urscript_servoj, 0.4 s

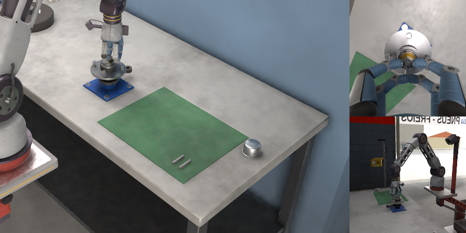R joints -15 32 107 0 41 -24, 776 136 114, -1 0 -100, 79 62 -1, 18, tips 18 -17 131, 18 17 131, -18 5 130, -18 -5 129. Torso joints 460. Base. Camera -211 -1051 1049, 59 53 -61, 70 -72 5
servoj([-0.2555, 0.5653, 1.8622, 0.0018, 0.7233, -0.4116])
rq_move(219)
set_thumb([0.018, -0.017, 0.131])
set_index([0.018, 0.017, 0.131])
set_middle([-0.018, 0.005, 0.130])
set_ring([-0.018, -0.005, 0.129])
set_torso([0.460])
set_base([0.000, 0.000, 0.0000])

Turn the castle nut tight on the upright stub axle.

servoj([-0.2563, 0.5424, 1.9062, -0.0022, 0.6970, 0.3136])
rq_move(249)
set_thumb([0.018, -0.001, 0.122])
set_index([0.018, -0.005, 0.117])
set_middle([-0.018, -0.014, 0.116])
set_ring([-0.018, 0.014, 0.116])
set_base([0.000, 0.000, -0.0001])
